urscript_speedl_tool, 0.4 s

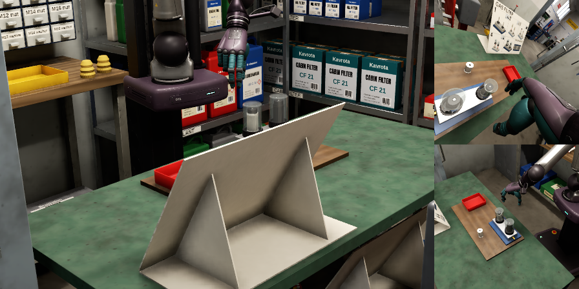R 45 431 1720, -2 100 0, -22 0 -98, 76, tips 15 1 124, 23 92 125, 6 92 125, -10 40 66, -21 39 59. Base. Camera 629, -1 34 94, 100 3 0

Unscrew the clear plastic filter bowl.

speedl(in_tool([0.163, -0.054, 0.037, 0.02, 0.00, 1.85]), a=5)
rq_move(52)
set_thumb([0.000, 0.000, 0.000])
set_index([0.000, 0.000, 0.000])
set_middle([0.000, 0.000, 0.000])
set_ring([0.000, 0.000, 0.000])
set_little([0.000, 0.000, 0.000])
set_base([0.000, 0.000, 0.000])
